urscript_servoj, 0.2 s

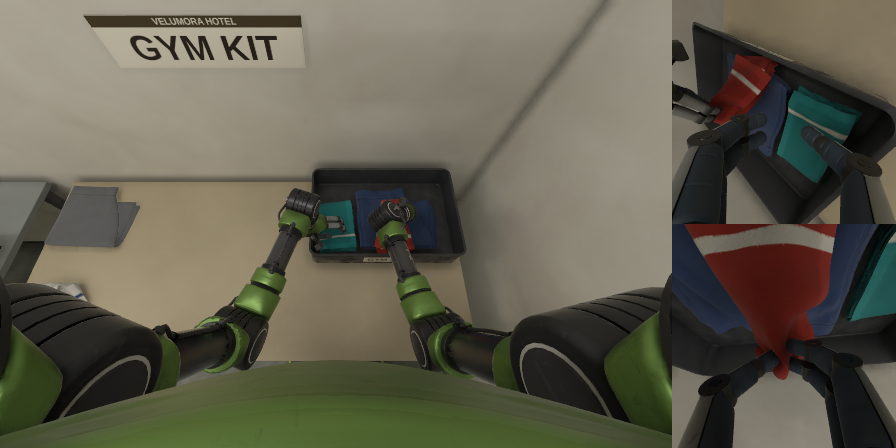R joints -13 2 80 -52 -67 -49, 588 -209 146, 59 0 -81, 0 100 0, 5, tips 0 -13 143, 12 10 144, -12 8 146. L joints -20 4 87 -2 -92 -55, 486 4 164, 16 -60 -79, -20 76 -62, 36, tips 0 27 146, 12 -26 146, -12 -26 147. Torso joints 844. Base. Head 0 64. Camera 96 0 1028, 44 0 -90, 0 -100 0
servoj([-0.2201, 0.0310, 1.3998, -0.9107, -1.1768, -0.8520]) # right
rq_move(245) # right
set_thumb([0.000, -0.013, 0.143]) # right
set_index([0.012, 0.010, 0.144]) # right
set_middle([-0.012, 0.008, 0.146]) # right
servoj([-0.3448, 0.0680, 1.5246, -0.0288, -1.6093, -0.9662]) # left
rq_move(181) # left
set_thumb([0.000, 0.027, 0.146]) # left
set_index([0.012, -0.026, 0.146]) # left
set_middle([-0.012, -0.026, 0.147]) # left
set_torso([0.844])
set_base([0.000, 0.000, 0.0000])
set_head([-0.0013, 1.1165])

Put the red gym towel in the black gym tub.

servoj([-0.2121, 0.0883, 1.2923, -0.9227, -1.1452, -0.8204]) # right
rq_move(255) # right
set_thumb([0.000, 0.012, 0.128]) # right
set_index([0.012, -0.008, 0.135]) # right
set_middle([-0.012, -0.016, 0.133]) # right
rq_move(182) # left
set_thumb([0.000, 0.027, 0.145]) # left
set_middle([-0.012, -0.026, 0.146]) # left
